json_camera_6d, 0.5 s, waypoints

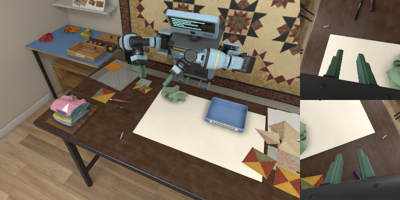R -45 -150 1197, 20 98 3, -57 14 -81, 29. L 92 -94 1138, -62 72 30, 31 -13 94, 29. Base. Camera 900, -1 -74 -68
{"right": {"position": [-0.045, -0.150, 1.197], "rotation": [0.796, -0.139, -0.589, -0.572, 0.142, -0.808], "gripper": 0.029}, "left": {"position": [0.092, -0.094, 1.138], "rotation": [-0.721, -0.678, 0.145, 0.308, -0.126, 0.943], "gripper": 0.029}, "base": [0.000, 0.000, 0.000]}

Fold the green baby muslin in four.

{"right": {"position": [0.007, -0.177, 1.248], "rotation": [0.549, 0.163, -0.820, -0.824, 0.274, -0.497], "gripper": 0.029}, "left": {"position": [0.156, -0.093, 1.156], "rotation": [-0.823, -0.565, 0.054, 0.315, -0.377, 0.871], "gripper": 0.029}, "base": [0.000, 0.000, 0.000]}
